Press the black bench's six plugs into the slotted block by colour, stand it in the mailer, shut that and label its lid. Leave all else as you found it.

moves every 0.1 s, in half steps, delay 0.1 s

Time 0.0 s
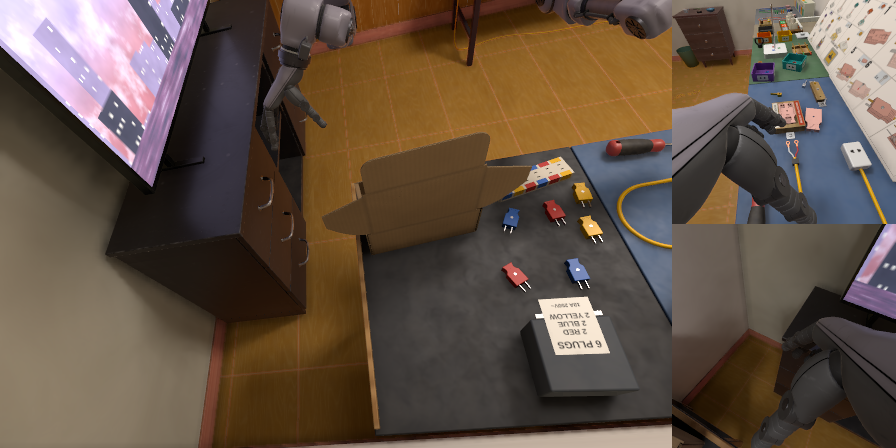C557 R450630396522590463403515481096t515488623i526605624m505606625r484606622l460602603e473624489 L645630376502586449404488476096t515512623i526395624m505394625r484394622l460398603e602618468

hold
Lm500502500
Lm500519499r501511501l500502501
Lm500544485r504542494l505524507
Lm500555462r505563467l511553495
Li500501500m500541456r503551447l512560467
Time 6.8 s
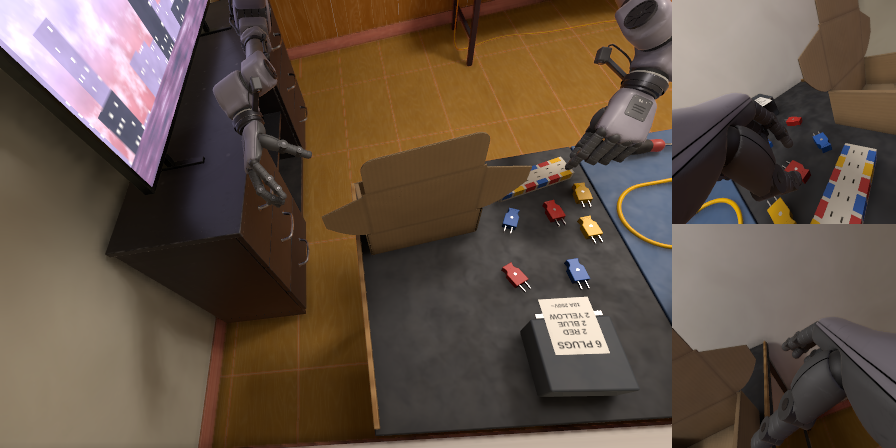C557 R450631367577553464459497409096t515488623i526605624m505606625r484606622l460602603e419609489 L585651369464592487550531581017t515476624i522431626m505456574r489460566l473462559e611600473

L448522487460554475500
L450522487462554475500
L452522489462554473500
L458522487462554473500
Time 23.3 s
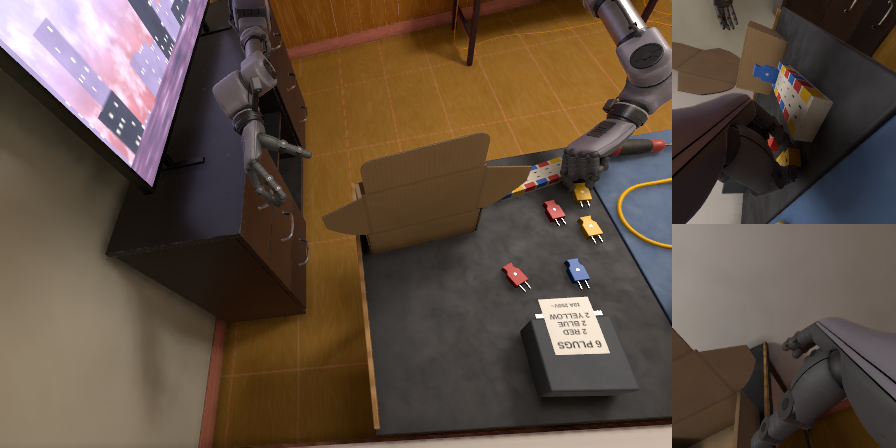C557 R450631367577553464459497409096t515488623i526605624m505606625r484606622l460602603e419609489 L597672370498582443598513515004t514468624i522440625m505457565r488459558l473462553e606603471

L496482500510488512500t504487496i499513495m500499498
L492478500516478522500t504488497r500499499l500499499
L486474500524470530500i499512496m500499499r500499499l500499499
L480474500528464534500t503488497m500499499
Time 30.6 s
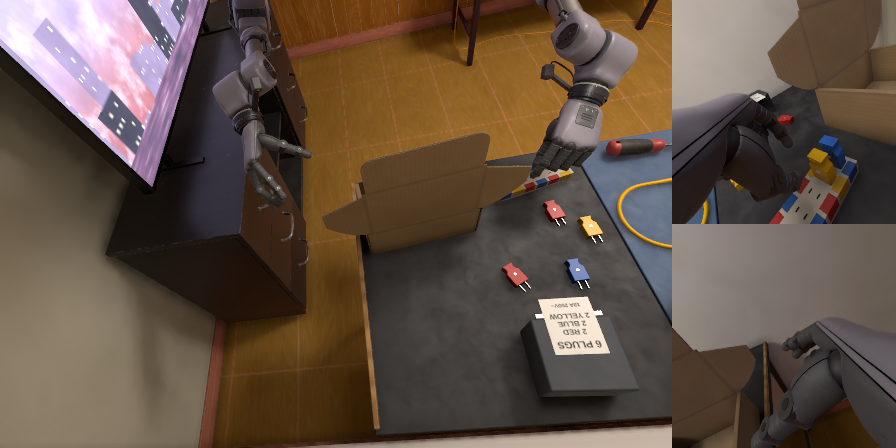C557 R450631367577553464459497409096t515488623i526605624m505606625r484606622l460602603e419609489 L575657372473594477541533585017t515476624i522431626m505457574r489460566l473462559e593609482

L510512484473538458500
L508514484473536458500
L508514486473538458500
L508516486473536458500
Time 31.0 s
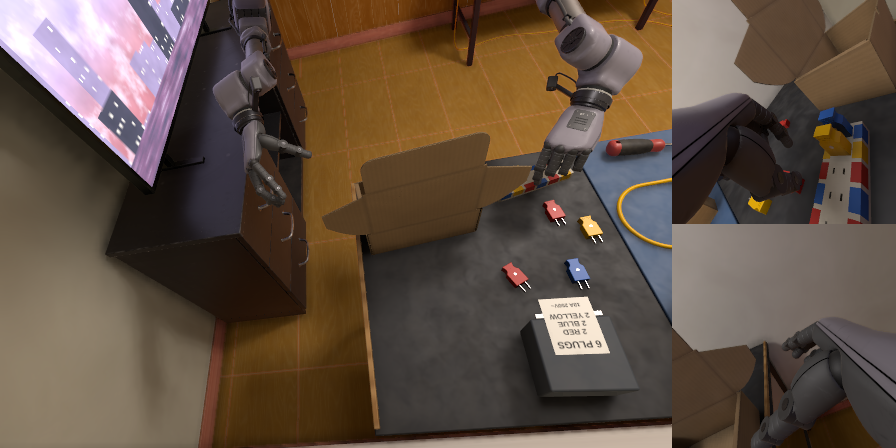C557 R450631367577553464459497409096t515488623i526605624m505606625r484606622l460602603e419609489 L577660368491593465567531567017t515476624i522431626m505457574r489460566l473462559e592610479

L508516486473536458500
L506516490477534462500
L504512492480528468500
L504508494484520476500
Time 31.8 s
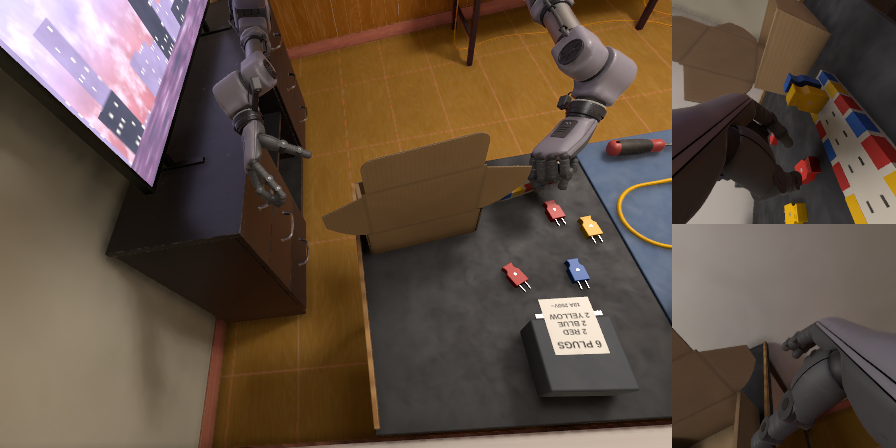C557 R450631367577553464459497409096t515488623i526605624m505606625r484606622l460602603e419609489 L579663365510582443593513534017t515476624i522431626m505457574r489460566l473462559e589612477

hold
hold
L500506498
L502512494
L502522490
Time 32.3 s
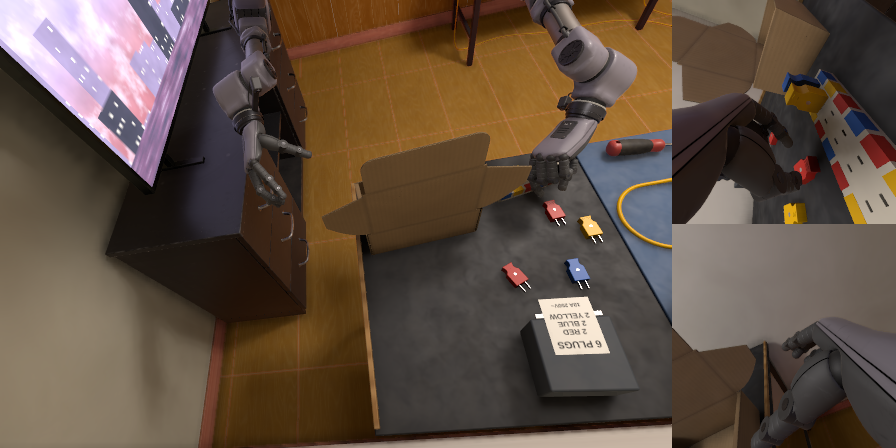C557 R450631367577553464459497409096t515488623i526605624m505606625r484606622l460602603e419609489 L580665364510582444593513535017t515476624i522431626m505457574r489460566l473462559e588612476

L502530486
L502532484
L502528486
L502520490
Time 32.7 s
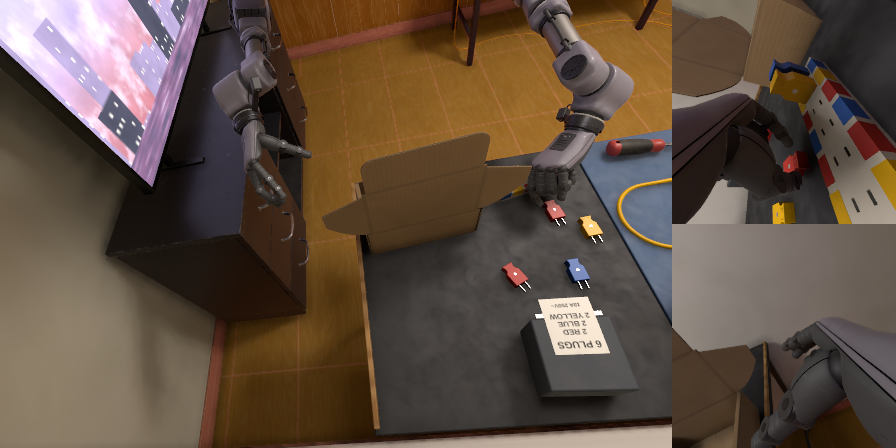C557 R450631367577553464459497409096t515488623i526605624m505606625r484606622l460602603e419609489 L580671361509582443593513535017t515476624i522431626m505457574r489460566l473462559e586614472

L502514494
hold
L500502500
hold
hold
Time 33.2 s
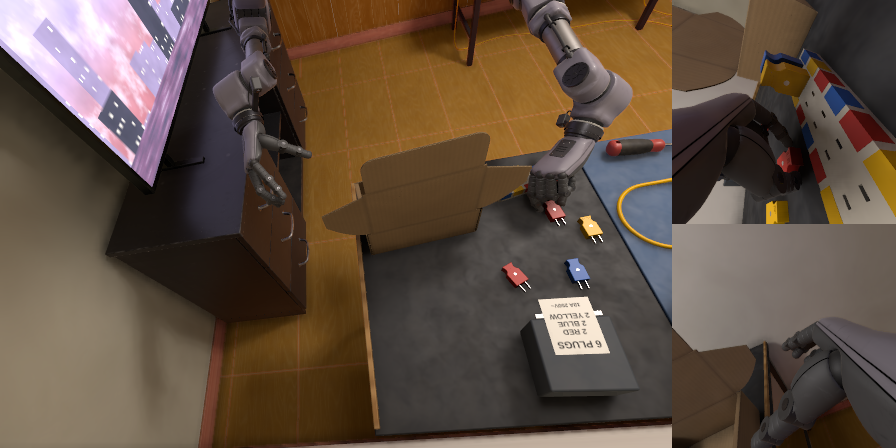C557 R450631367577553464459497409096t515488623i526605624m505606625r484606622l460602603e419609489 L580672360510582443593513535017t515476624i522431626m505457574r489460566l473462559e585614470

Lt500499500i500502500
Lt500496500i500505500
hold
Lt500496500i499505500
Lt500496500i500505500
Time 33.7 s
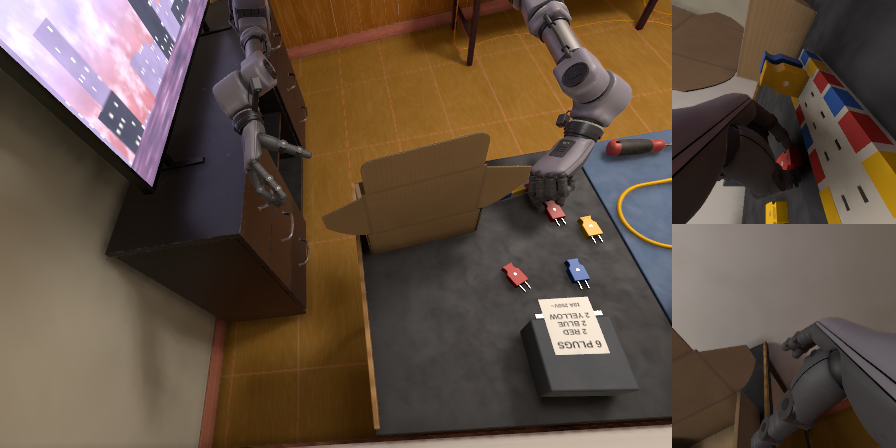C557 R450631367577553464459497409096t515488623i526605624m505606625r484606622l460602603e419609489 L580672360510582444593513535011t515472624i522436626m505457574r489460566l473462559e585614470

Lt500496500
Lt500496500
Lt501495499i500506498
Lt502486495i499516493m500500497r500500498l500500498
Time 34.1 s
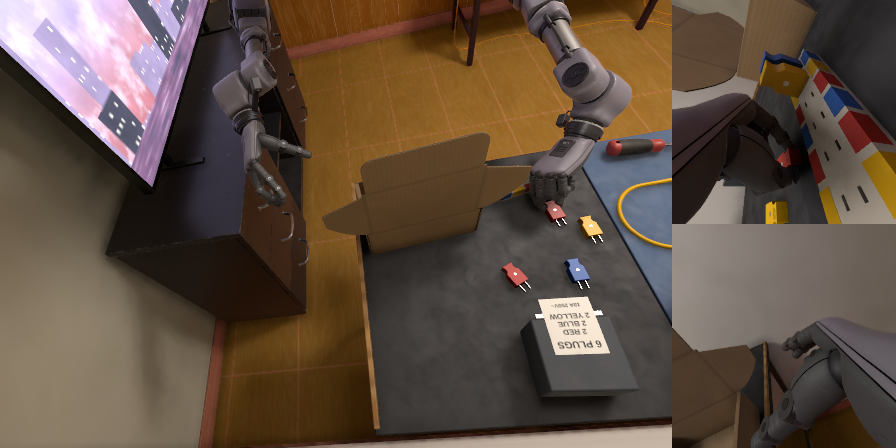C557 R450631367577553464459497409096t515488623i526605624m505606625r484606622l460602603e419609489 L580672360509582444593513535006t515469624i522439625m505457574r489460566l473462559e585614470

Lt502480492i498522490r500500497
Lt502482494i499518493m500500497l500500497
Lt503481494i498518493m500500497r500500497
Lt505480493i499520492m500500497r500500497l500500498
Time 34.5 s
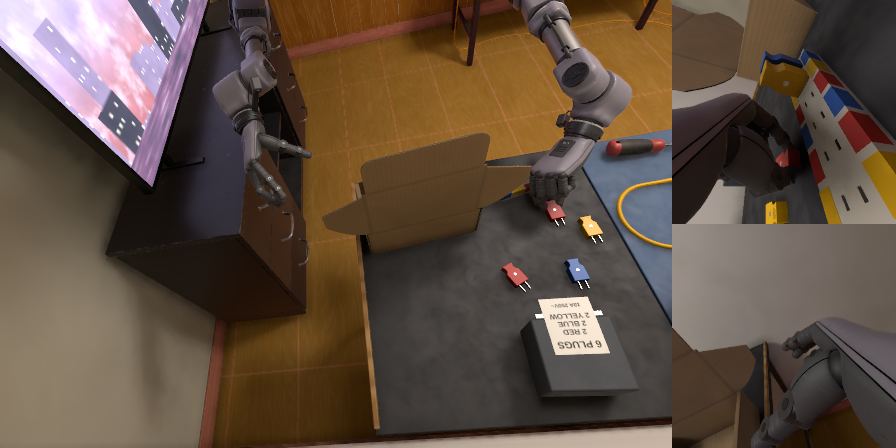C557 R450631367577553464459497409096t515488623i526605624m505606625r484606622l460602603e419609489 L580672360510582444593513535005t513468624i522441625m505457570r489460562l473462556e585614470

Lt505481493i498519492m500500497l500500498
Lt505483495i499517493m500500497r500500497l500500498
Lt505485496i499515494m500500497l500499498
L500496500t505486496i499514495m500500497r500499497l500499498
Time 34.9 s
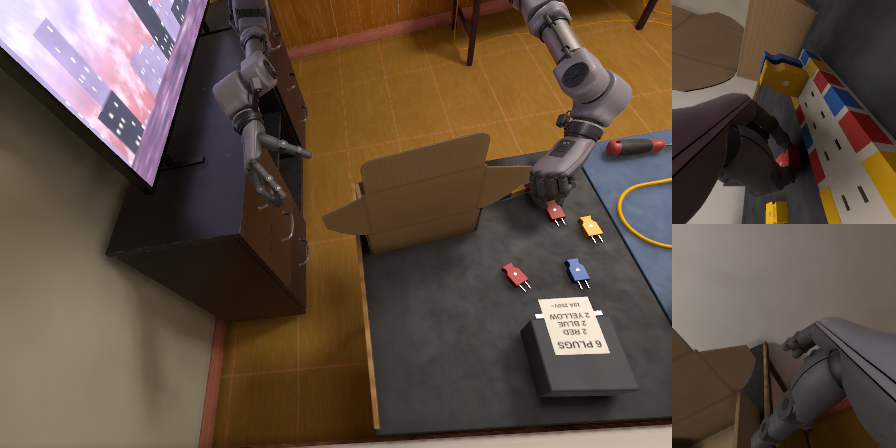C557 R450631367577553464459497409096t515488623i526605624m505606625r484606622l460602603e419609489 L580672360510582444593513535005t514469624i522441625m505457566r489460558l473462553e585614470

L500492500t504487496i499513495m500500497l500499498
L500486500504496504500t504488497i499512496m500499498l500499498
L500482502508490512500t503489497i499511496r500499499
L500476504514480522500m500499499l500499499
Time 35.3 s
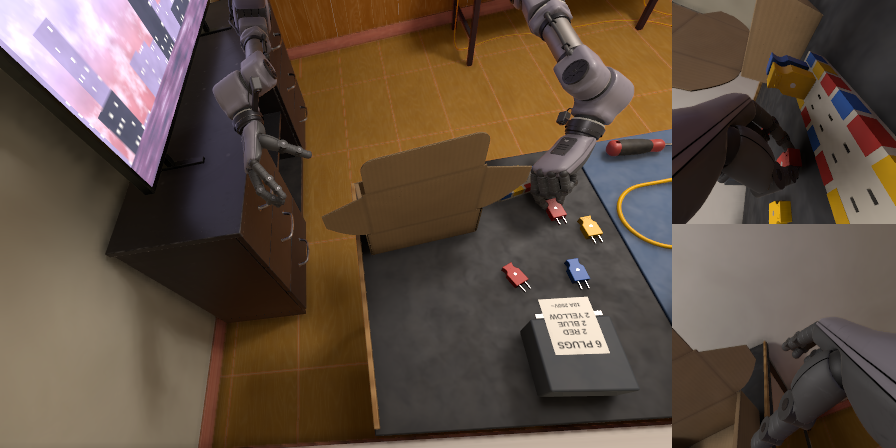C557 R450631367577553464459497409096t515488623i526605624m505606625r484606622l460602603e419609489 L580670361508584446591516538006t515469624i522440625m505456563r488459557l472461551e586614471

L500474506520474530500t503489497m500499499r500499499
L498474508524468536500r500499499
L498474510527464542500i499510496
L496476514527462544500
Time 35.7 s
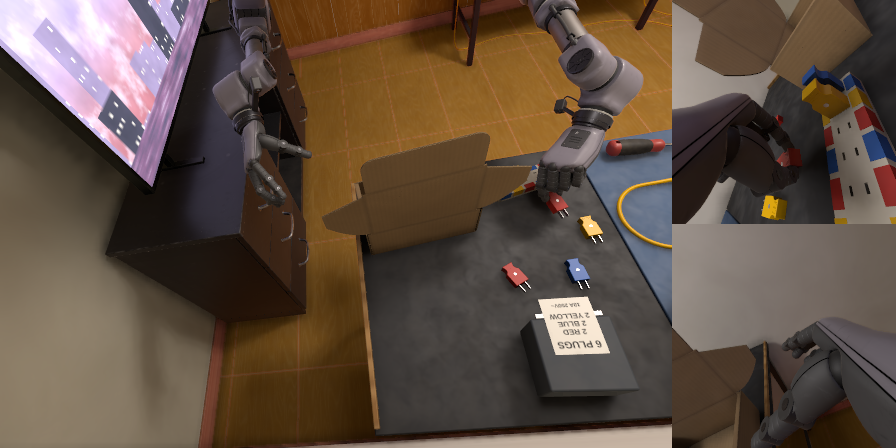C557 R450631367577553464459497409096t515488623i526605624m505606625r484606622l460602603e419609489 L579664363494593463571530563007t515469624i522440625m505455562r488457556l472460551e590612473

L498478514527462542500
L496478516527462542500t502488497i499512496
L496478518527462544500t503486496i499514495
L496480520527462544500
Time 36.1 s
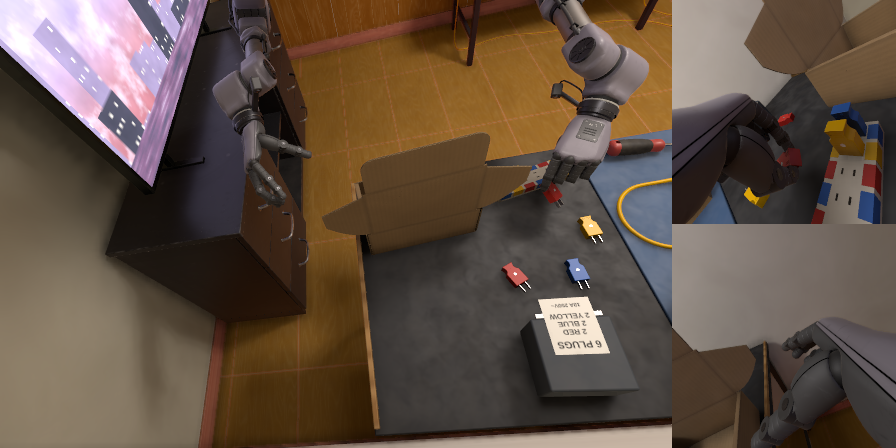C557 R450631367577553464459497409096t515488623i526605624m505606625r484606622l460602603e419609489 L578660367476594476545533583006t515469624i522440625m505455562r488457556l472460551e593610477

L496482520527462542500
L496482520527462542500t503487496i499513495
L496486522527462544500
L496488522527462544500
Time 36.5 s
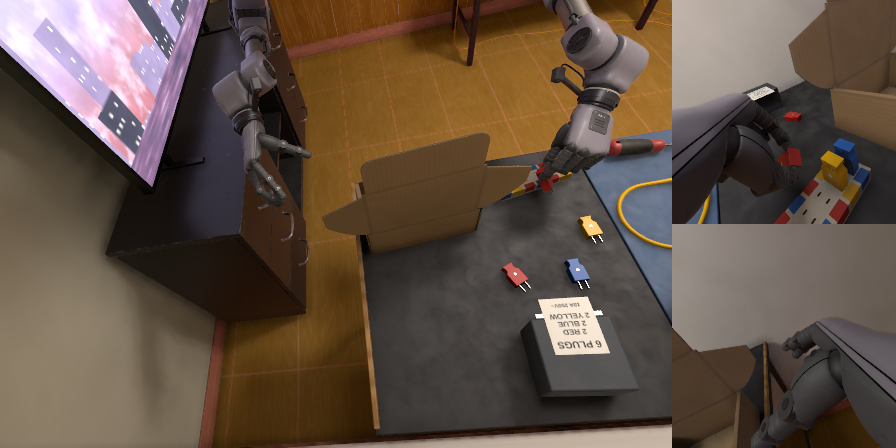C557 R450631367577553464459497409096t515488623i526605624m505606625r484606622l460602603e419609489 L576656372450585484507522597006t515469624i522440625m505455562r488457555l472460551e596607482

L496492522527462544500
L496494520527462544500
L498498520527462542500
L498502518525466540500
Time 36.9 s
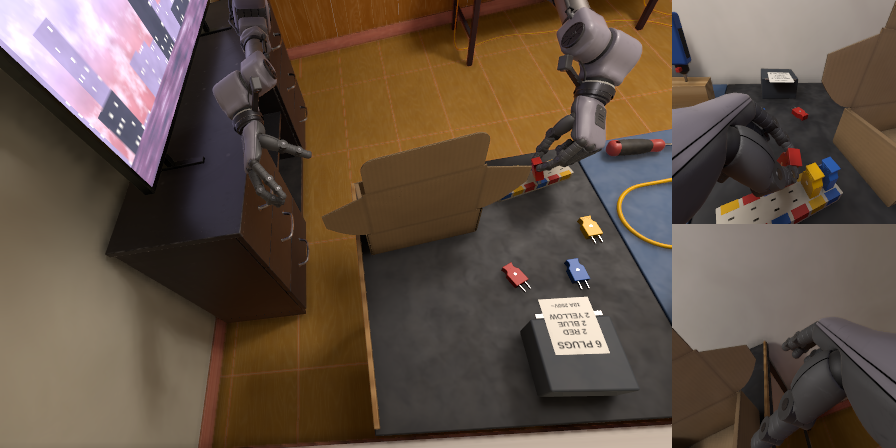C557 R450631367577553464459497409096t515488623i526605624m505606625r484606622l460602603e419609489 L575654376430570483477500597006t515469624i522440625m505455562r488457555l472460551e598605488

L498506516524468536500
L498510512520474528500
L498512508514482520500
L500510504506490512500
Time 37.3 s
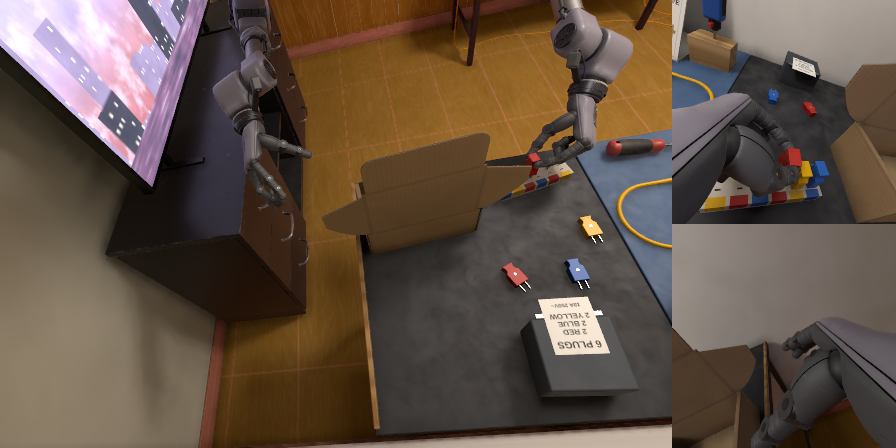C557 R450631367577553464459497409096t515488623i526605624m505606625r484606622l460602603e419609489 L574656378422559479464484592006t515469624i522440625m505455562r488457555l472460551e596605491

L502506502502496504500
L500504500
hold
L500500500
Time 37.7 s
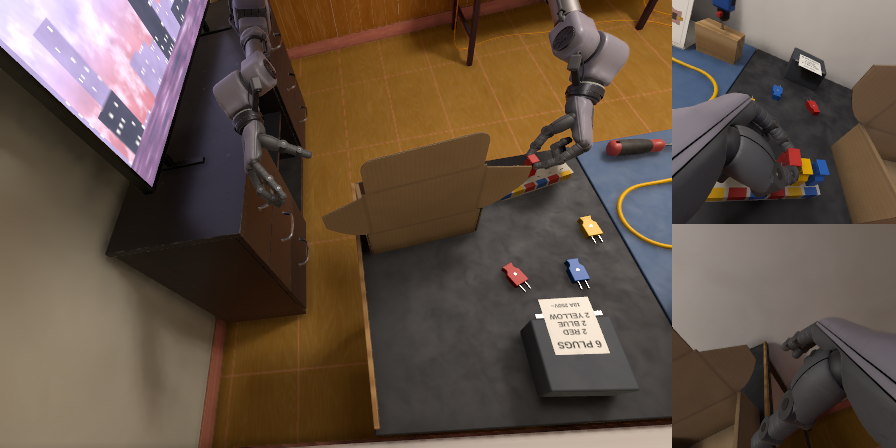C557 R450631367577553464459497409096t515488623i526605624m505606625r484606622l460602603e419609489 L574657378421557478462482591006t515469624i522440625m505455562r488457555l472460551e596605491

hold
hold
L500504500
L500506500
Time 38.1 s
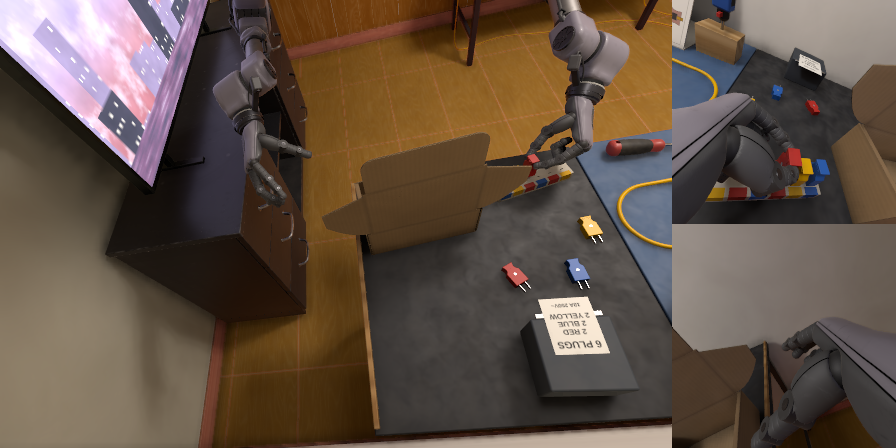C557 R450631367577553464459497409096t515488623i526605624m505606625r484606622l460602603e419609489 L574657378421557478462482591006t515469624i522440625m505455562r488457555l472460551e596605491

L500510500
L500510502
L500510502
L500508500t503488497i499512496
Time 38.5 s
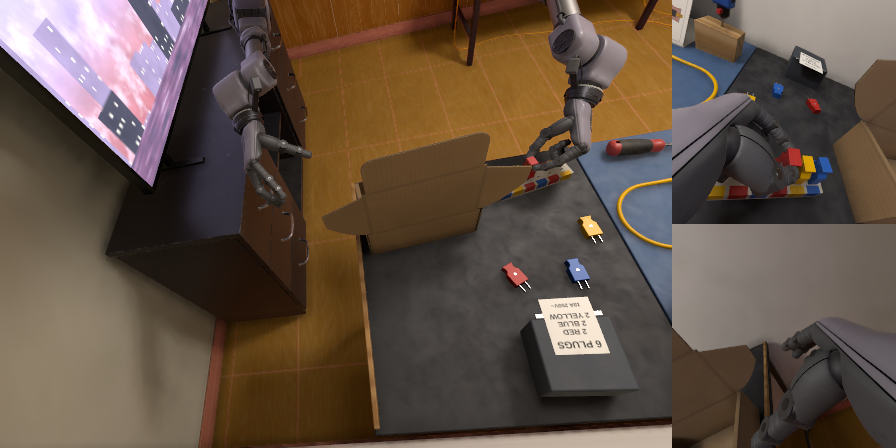C557 R450631367577553464459497409096t515488623i526605624m505606625r484606622l460602603e419609489 L574659379421557478462482591006t515469624i522440625m505455562r488457555l472460551e595606491

hold
L500502500
hold
Lt502489497i499511496
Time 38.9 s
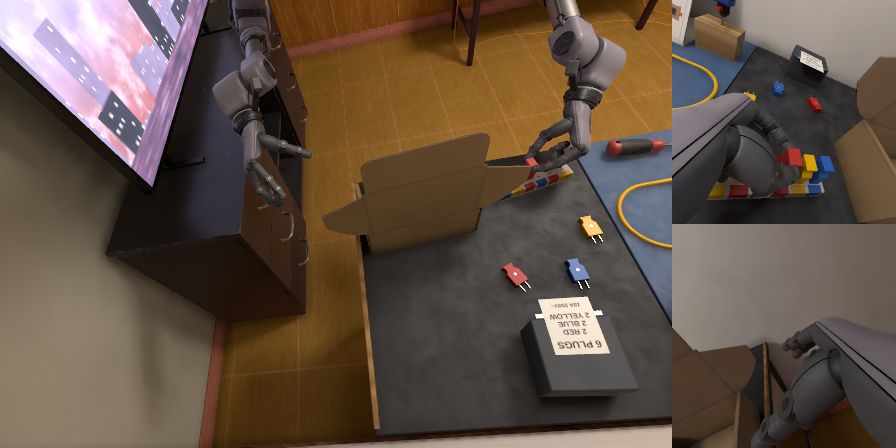C557 R450631367577553464459497409096t515488623i526605624m505606625r484606622l460602603e419609489 L574659379421557478462482591006t515469624i522440625m505455562r488457555l472460551e595606490

Lt502490497i499510496
L500500500
L500502500i499509497
L500504500t503488496i499511496
L500508502500502500500t503486496i499513495
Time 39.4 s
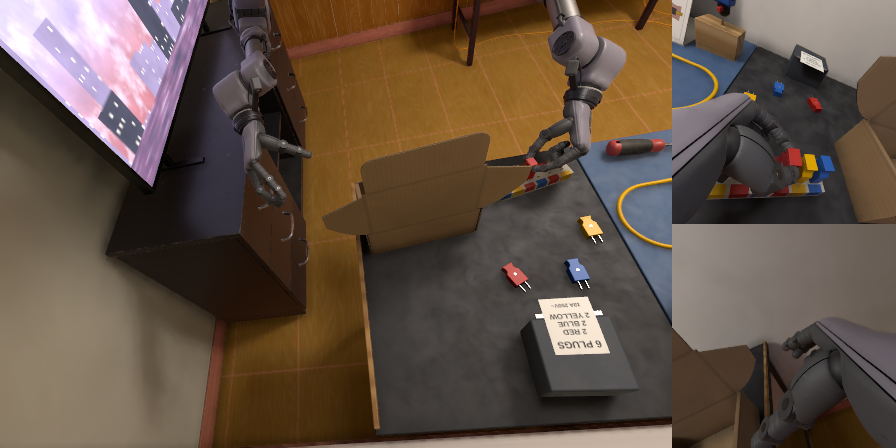C557 R450631367577553464459497409096t515488623i526605624m505606625r484606622l460602603e419609489 L574660379421557478462482591007t515469624i522440625m505455562r488457555l472460551e595606490

L498512502498502500500i499514495
L498516504498502500500t502485495i499515494
L498516504498502500500
L498518504498502498500
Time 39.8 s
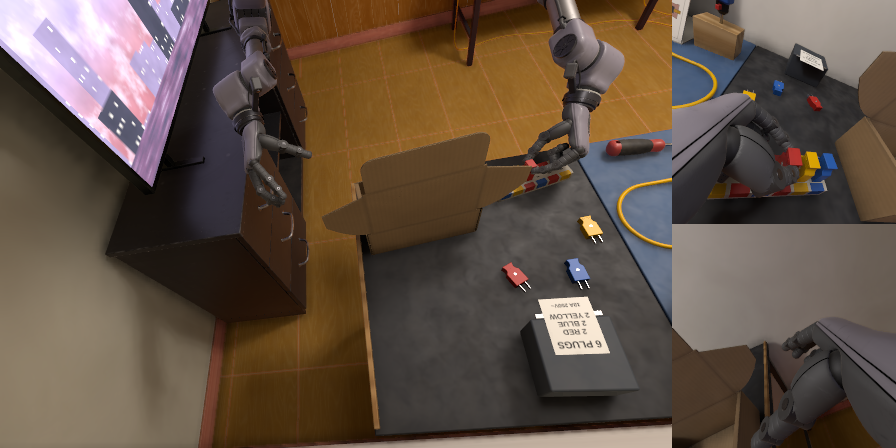C557 R450631367577553464459497409096t515488623i526605624m505606625r484606622l460602603e419609489 L574661379421557478463484592006t515469624i522440625m505455562r488457555l472460551e595606490

L498522504498502498500i499515494
L496520506498502500500t502483495i499516494
L498518508500502498500t501482494i498517493
L498520508502502498500t501480494i499518493
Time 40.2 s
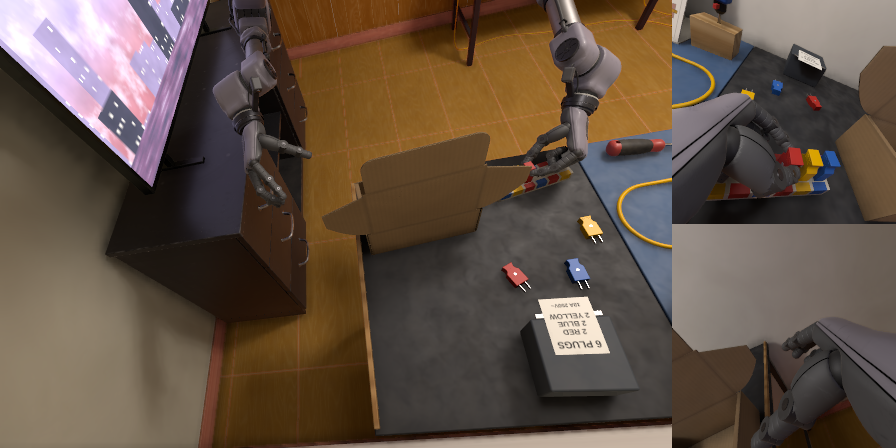C557 R450631367577553464459497409096t515488623i526605624m505606625r484606622l460602603e419609489 L574663378421557478465486593007t517469624i522441625m505455562r488457555l472460551e594606489

hold
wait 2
L496518510t500490497i499509497
L496516510t500499500i500500501
L496514508504498500500t500501500i500499500
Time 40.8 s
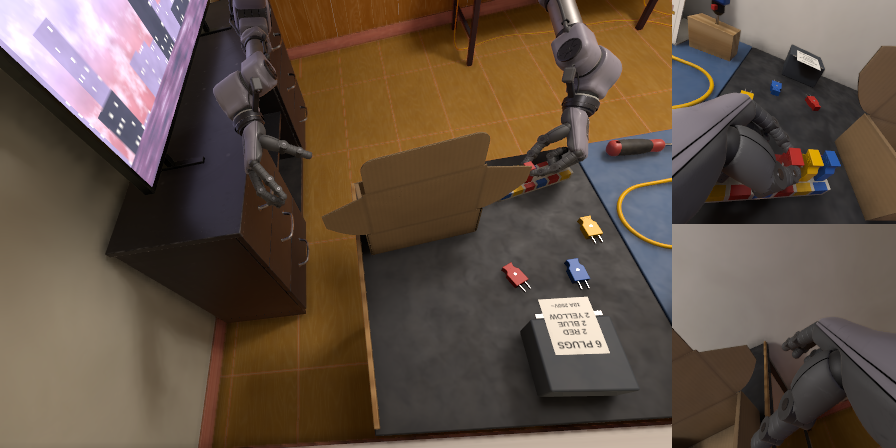C557 R450631367577553464459497409096t515488623i526605624m505606625r484606622l460602603e419609489 L574663378421557478465487593007t517470624i521441625m505455562r488457555l472460551e594606489

L496512506506498500500
L496508504t499501500i500499500
L498502504506498500500i500498500
L498498504t500505500i501493501m500500501r500500501
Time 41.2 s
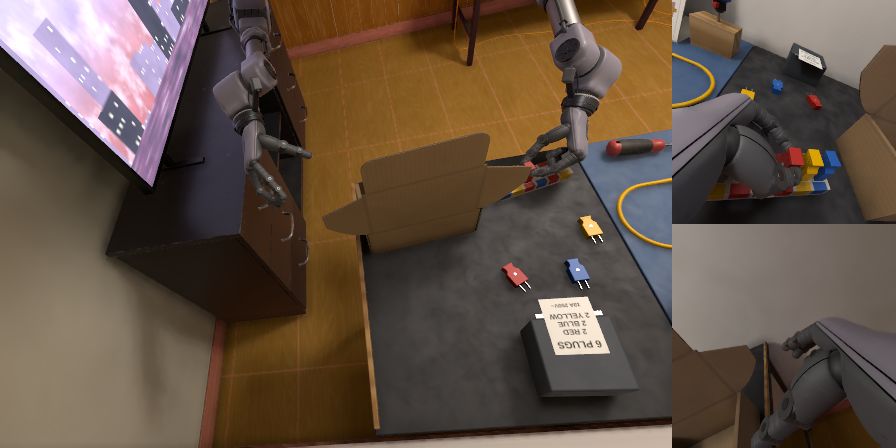C557 R450631367577553464459497409096t515488623i526605624m505606625r484606622l460602603e419609489 L574663378421557479464485592010t517472624i522440625m505455562r488457555l472460551e594607489

L496492502504498500500t499506500i501490501m500501505r500502505l500501504
L498484498502500498500t499504500i501490500m500501506r500503506
L500478494498502496500t499501500i501495500m500500506r500502507l500501505
L502472490492508488500t499499500i500499500m500500506r500501505l500501504
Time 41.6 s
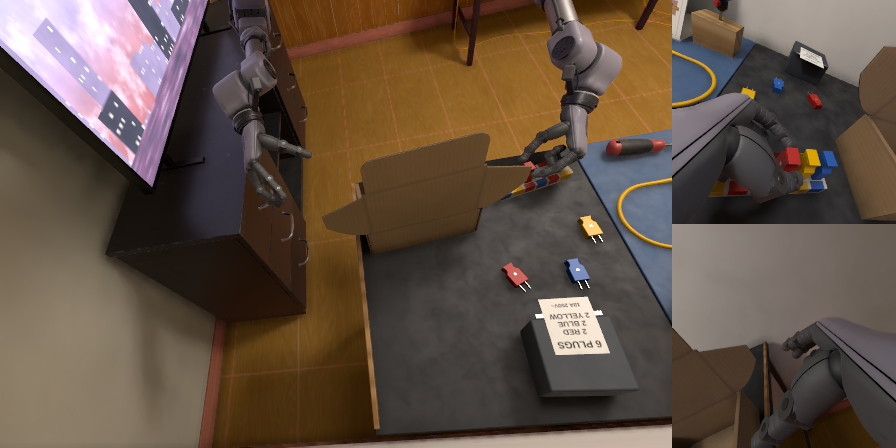C557 R450630367577553464459497409096t515488623i526605624m505606625r484606622l460602603e419609489 L573660378421558479464484592020t516477624i523429625m505456568r489460562l473461555e594606490

L502470486484514478500i500502500m500501505r500500504l500501504
L500468476476524466500m500501504
L500472468471530460500i500501500
L501476460469534456500r500500501l500500501
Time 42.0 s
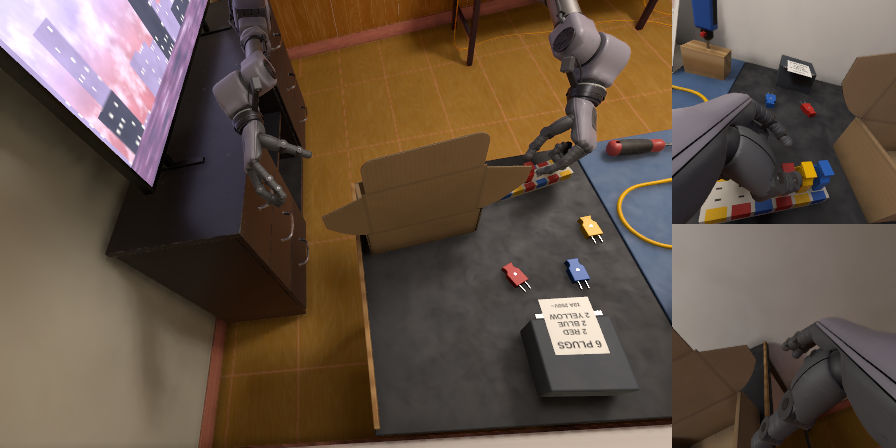C557 R450631367577553464459497409096t515488623i526605624m505606625r484606622l460602603e419609489 L574655375430569481474501597017t515476624i522431625m505457574r489460565l473462559e595607487

L503482456467534452500
L503488452465534452500
L503496450467534454500
L503500446467534454500
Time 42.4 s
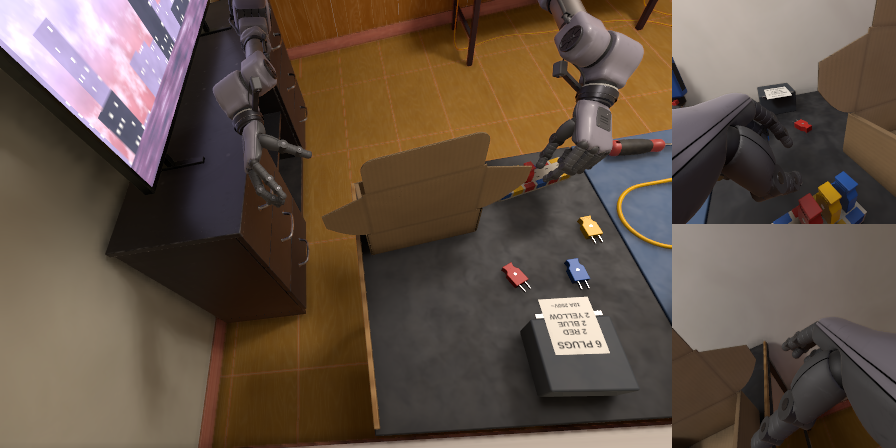C557 R450631367577553464459497409096t515488623i526605624m505606625r484606622l460602603e419609489 L575652365451584476503529596017t515476624i522431625m505457574r489460566l473462559e593610479

L505504444467534452500
L503508444465534452500
L505510444467534452500
L505514446467534452500
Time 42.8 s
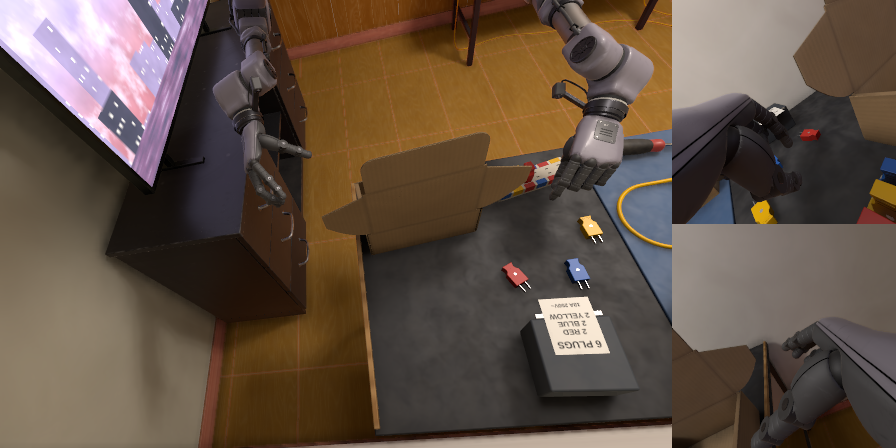C557 R450631367577553464459497409096t515488623i526605624m505606625r484606622l460602603e419609489 L577654353474590464538543582017t515476624i522431625m505457574r489460566l473462560e589613468

L505518446467534452500
L505522448465534452500
L505524450465534452500
L505524454467534452500
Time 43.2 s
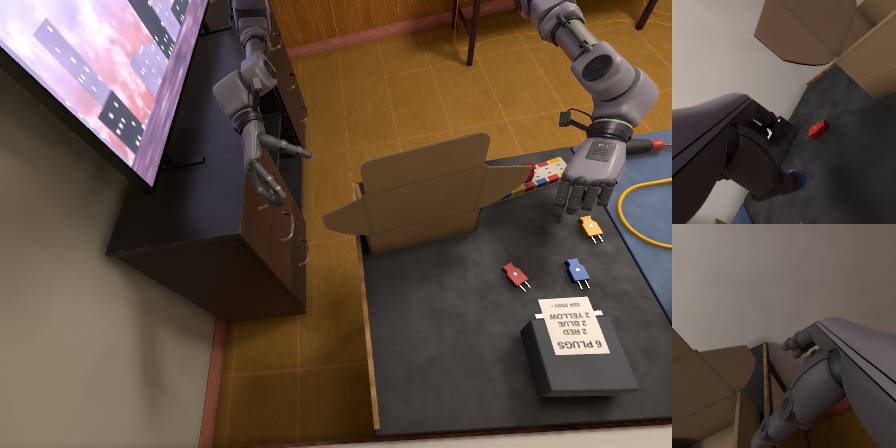C557 R450631367577553464459497409096t515488623i526605624m505606625r484606622l460602603e419609489 L579657341494584446570542558017t515476624i522431625m505457574r489460566l473462560e586613457

L505524460469534452500
L504524466471532456500
L502522472473526462500
L502514482480518474500
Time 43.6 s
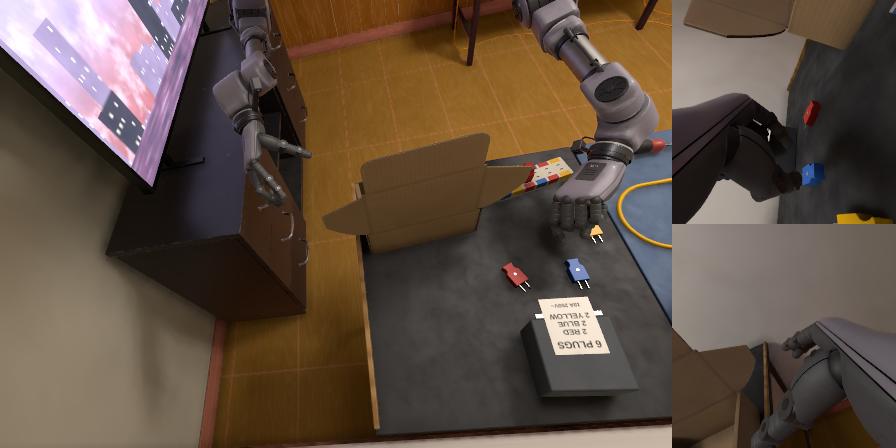C557 R450631367577553464459497409096t515488623i526605624m505606625r484606622l460602603e419609489 L580662332505569428593523529017t515476624i522431625m505457574r489460566l473462560e584613448

L500510490488512482500
L502504496
L500502498498502498500
hold
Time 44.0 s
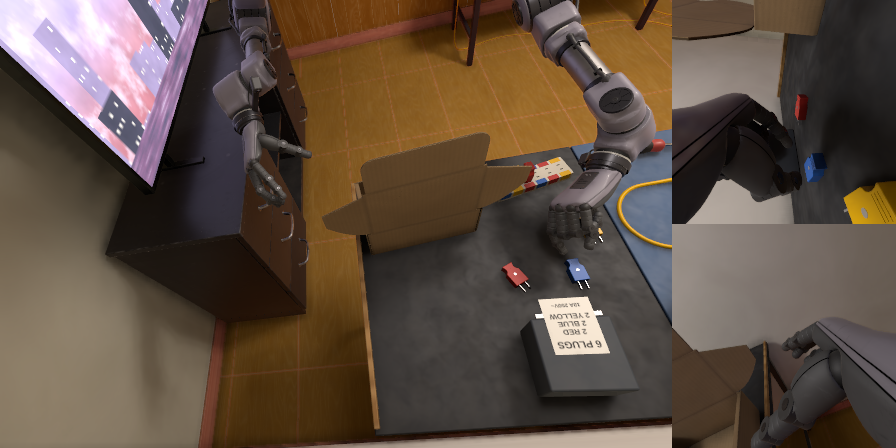C557 R450631367577553464459497409096t515488623i526605624m505606625r484606622l460602603e419609489 L580663330507564424596517523017t515476624i522431625m505457574r489460566l473462560e583613446

hold
L502504498
L502512496
L500522490
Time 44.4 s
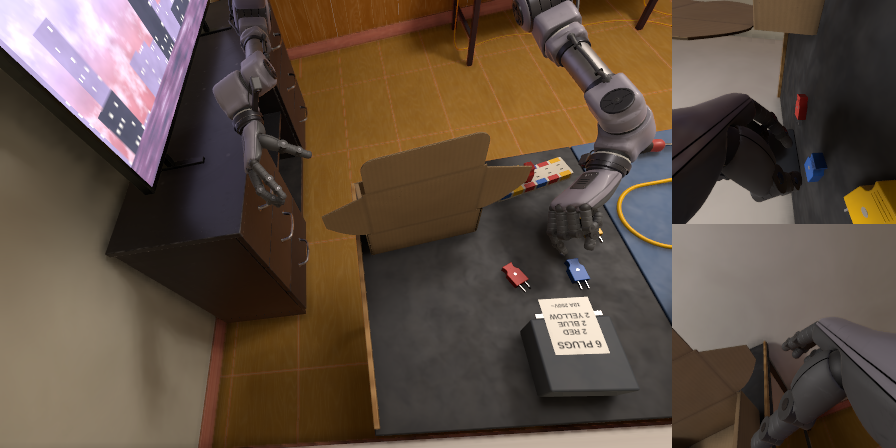C557 R450631367577553464459497409096t515488623i526605624m505606625r484606622l460602603e419609489 L580664330506564423596517522017t515476624i522431625m505457574r489460566l473462560e583612446

L500530486
L500532484
L500530486
L500522490
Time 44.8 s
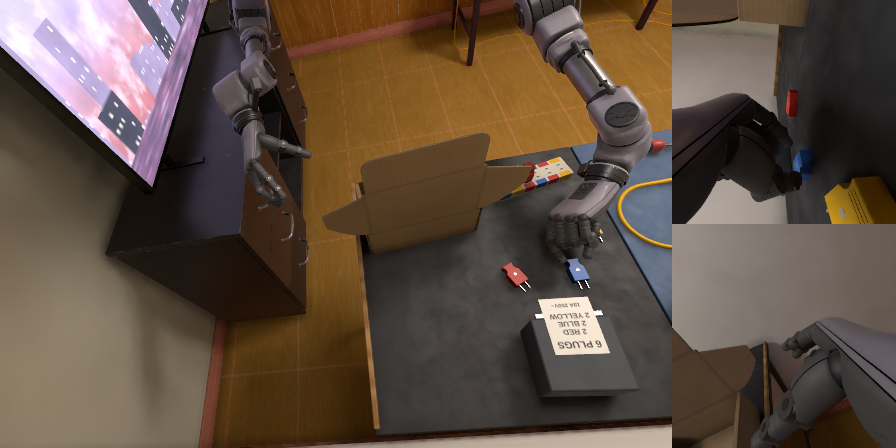C557 R450631367577553464459497409096t515488623i526605624m505606625r484606622l460602603e419609489 L580670327506564423596517522017t515476624i522431625m505457574r489460566l473462560e582611440

L500514494
hold
hold
hold
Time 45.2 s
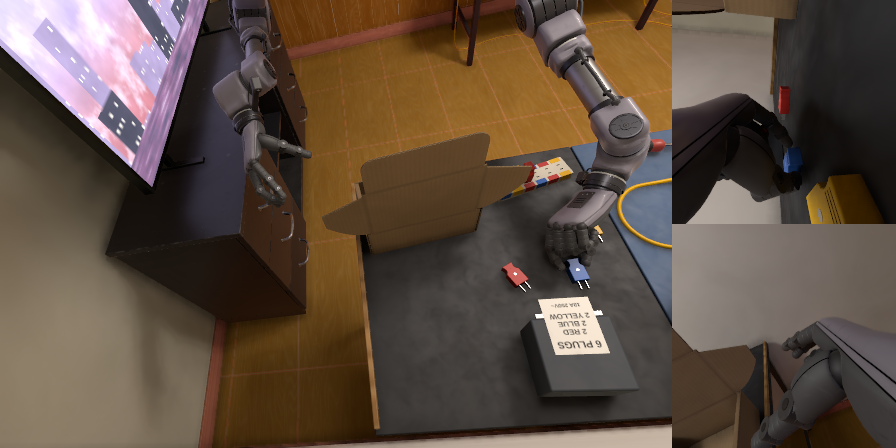C557 R450631367577553464459497409096t515488623i526605624m505606625r484606622l460602603e419609489 L580672326506564423596517523017t515476624i522431625m505457574r489460566l473462560e582610438

hold
Lt500499500i500501500
Lt500495500i500504500
hold
Lt500496500i500504500
Lt500496500i500504500
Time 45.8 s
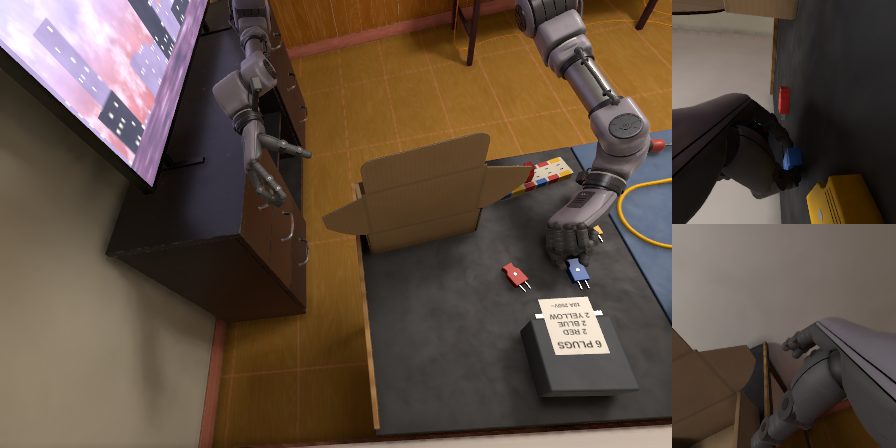C557 R450631367577553464459497409096t515488623i526605624m505606625r484606622l460602603e419609489 L580672326506564423596517523011t515472624i522435625m505457574r489460566l473462560e582610438

Lt500496500i500504500
Lt500496500i500504500
Lt501490497i499510497m500500499r500500499l500500499
Lt502480493i498520492m500500497r500500497l500500497
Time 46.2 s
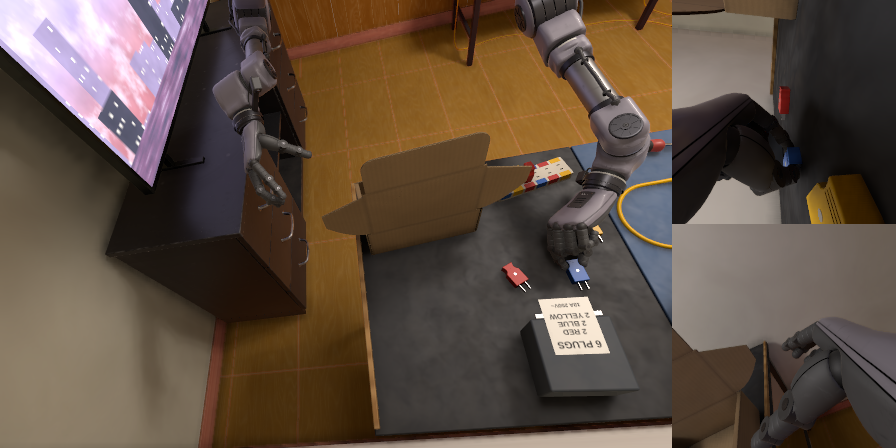C557 R450631367577553464459497409096t515488623i526605624m505606625r484606622l460602603e419609489 L580672326506564423596517523005t515468624i522439625m505457574r489460566l473462559e582610438

Lt502477491i498522490
Lt503481493i499519492m500500497r500500497
Lt504482494m500500497r500500497l500500498
Lt506483495i499518493m500500497l500500498
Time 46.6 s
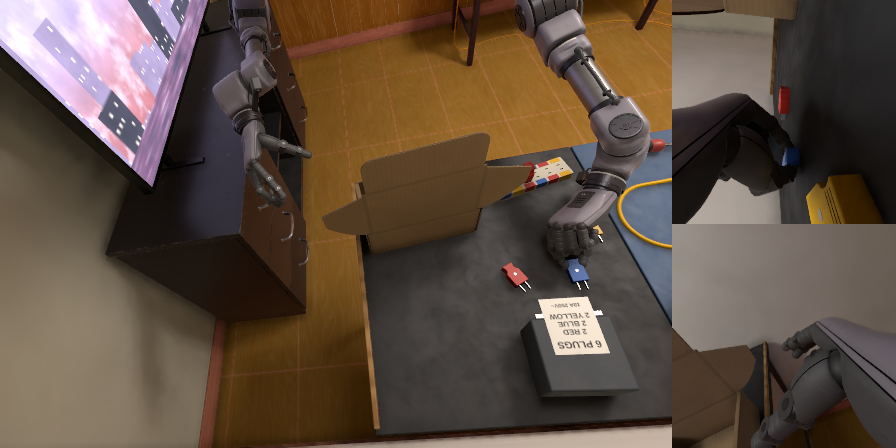C557 R450631367577553464459497409096t515488623i526605624m505606625r484606622l460602603e419609489 L580672326506564423596517523004t513466623i522439625m505457570r489460562l473462556e582610438

Lt506484495i499517493m500500497r500500497l500500498
Lt505485495i499516494m500500497l500500498
Lt504487496i499514495m500500497r500499497l500499498
L500498500i499513495m500500497r500499497l500499498
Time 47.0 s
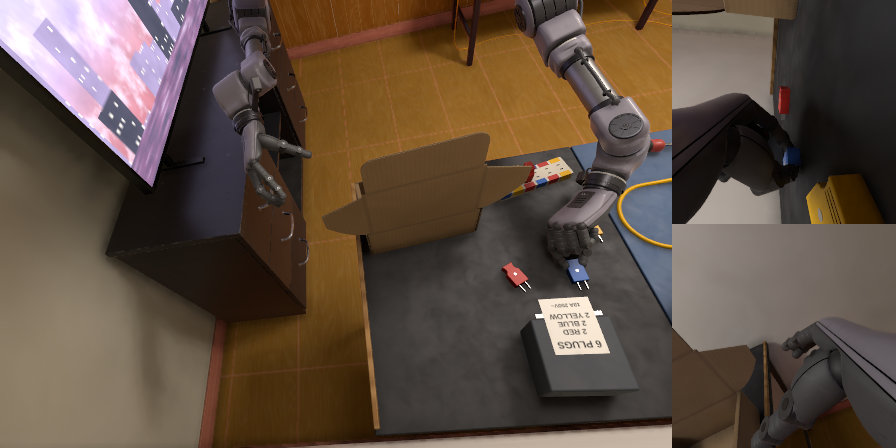C557 R450631367577553464459497409096t515488623i526605624m505606625r484606622l460602603e419609489 L580672326506564423596517523004t514467624i522439625m505457566r488459558l473462553e582610438

L500494500502498500500t504488496l500499498
L500486504504494506500i499513496m500499498r500499498
L500480510508488512500t504488497l500499499
L504476518516480522500t503487496i499514495m500499499r500498499l500499499
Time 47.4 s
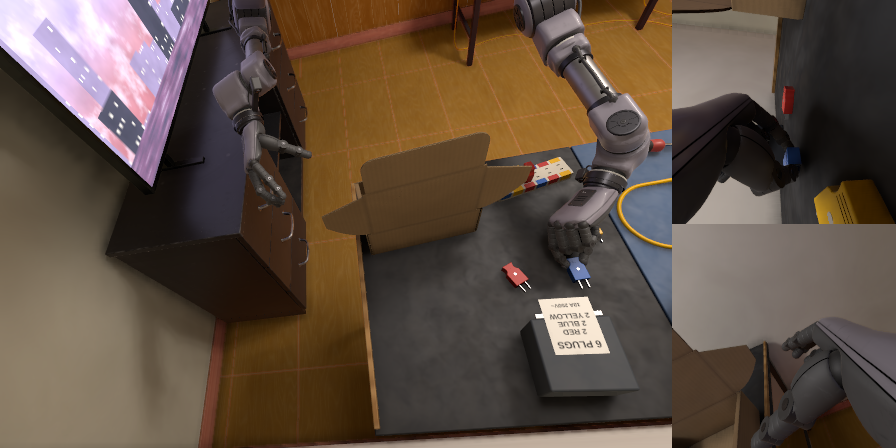C557 R450631367577553464459497409096t515488623i526605624m505606625r484606622l460602603e419609489 L580670327507567426594520527005t515468624i522439625m505456563r488458556l472461552e582611441

L504474526522472530500
L504474536526466536500t503488496i499512495
L501476544527462540500t503489497i499511496
L503476552529460542500
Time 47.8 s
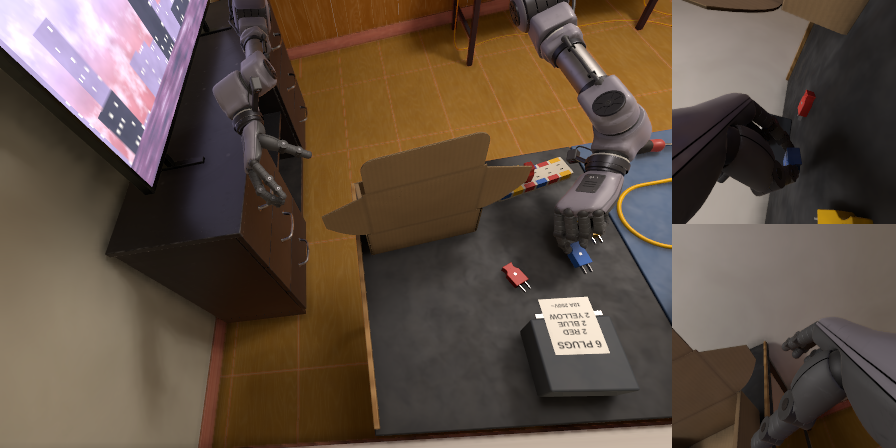C557 R450631367577553464459497409096t515488623i526605624m505606625r484606622l460602603e419609489 L581665335504580440579534551006t515468624i522439625m505455563r488457556l472460551e582614451

L505474556529460544500t503487496i499513495
L505474562529460544500t503486496
L505476564529460542500
L503478566531460542500
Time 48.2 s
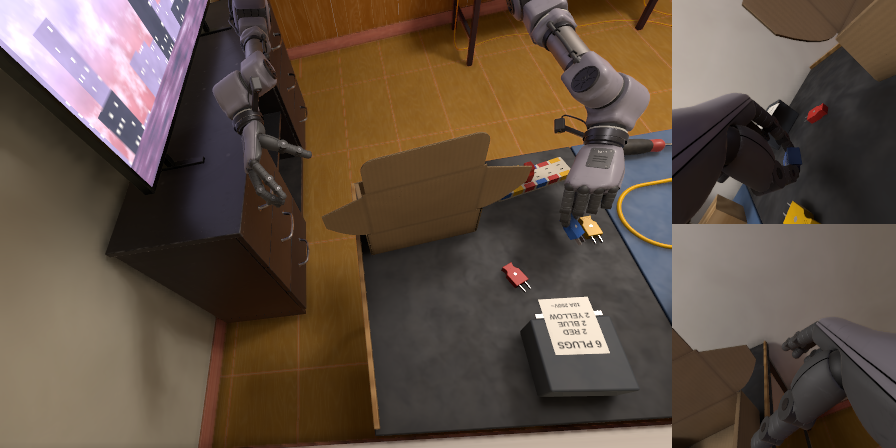C557 R450631367577553464460497409096t515488623i526605624m505606625r484606622l460602603e419609489 L582660348493590458548540578006t515468624i522439625m505455563r488457556l472460551e584614465

L503480566529460542500
L503482566529460542500
L503484566529460544500
L503488562529460544500
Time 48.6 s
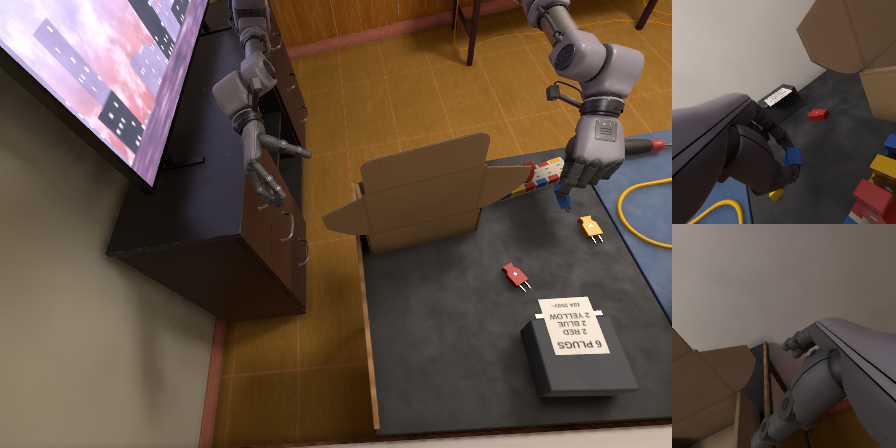C557 R450631367577553464460497409096t515488623i526605624m505606625r484606622l460602603e419609489 L582656362474593473512531594006t515468624i522439625m505455563r488457556l472460551e588612478

L503490560529460542500
L501492556531460542500
L499494550529460542500
L499500540527462540500
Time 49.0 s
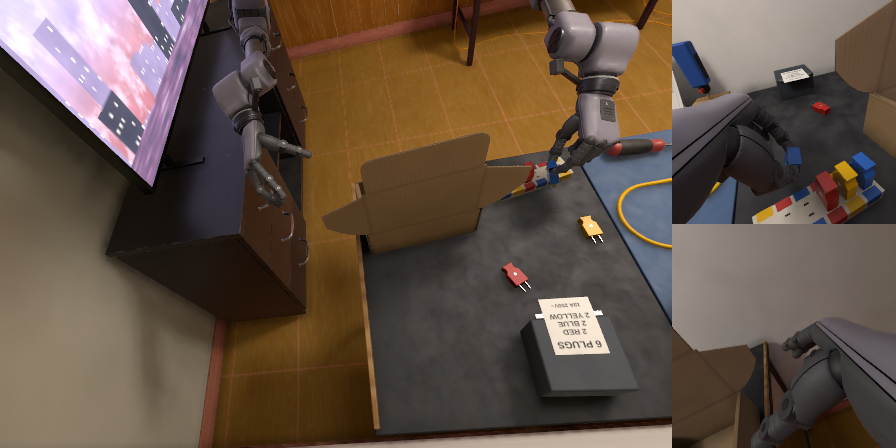C557 R450631367577553464459497409096t515488623i526605624m505606625r484606622l460602603e419609489 L581654376451585482474505596006t515468624i522439625m505455563r488457556l472460551e592608488

L498504532526466536500
L498508522520474528500
L500510514514482522500
L500510506508492512500
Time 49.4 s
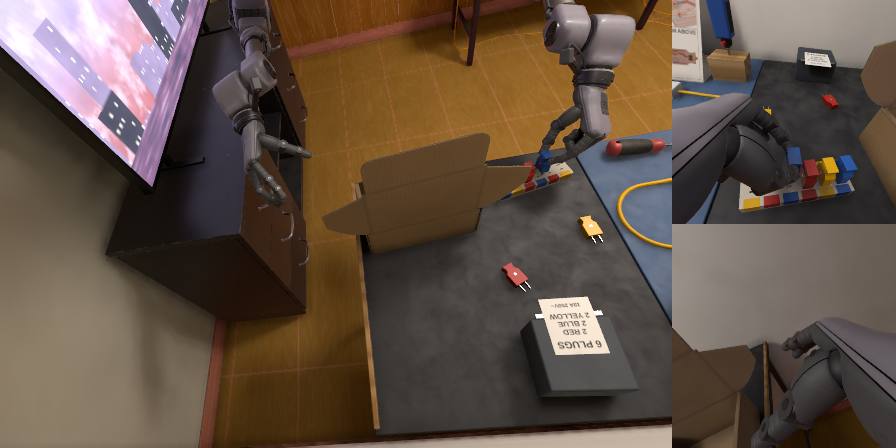C557 R450631367577553464459497409096t515488623i526605624m505606625r484606622l460602603e419609489 L580655380439577483460488591006t515468624i522439625m505455563r488457556l472460551e594606492

L500506502
hold
hold
hold
L500504500
